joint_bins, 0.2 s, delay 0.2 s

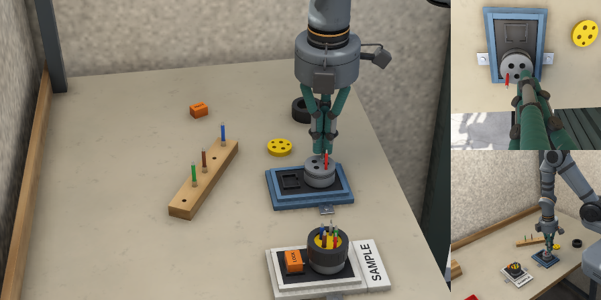R joints -3 -17 30 145 -4 5 -23, 430 85 940, 0 0 -100, 69 -72 0, 3. Torso joints 856. Camera 674 1090 1677, -6 -81 -59, -99 11 -4

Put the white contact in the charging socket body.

128 128 125 128 128 131 126 36 128
